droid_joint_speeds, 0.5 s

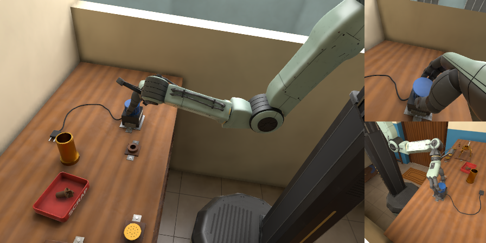R joints -14 12 92 -44 -86 106, 654 -11 89, 46 -1 -89, 5 -100 4, 50, tips 20 21 149, 31 90 150, 8 90 150, -13 52 67. Torso joints 742. Camera 332 671 704, 13 -73 -67, -95 -28 11

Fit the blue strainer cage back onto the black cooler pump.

[0.00, 0.00, -0.08, 0.00, 0.05, 0.05, 0.70, 0.000, 0.000, 0.000, 0.000, 0.000, 0.000, 0.000, 0.000, 0.000, 0.000, 0.000, 0.000, -0.001]
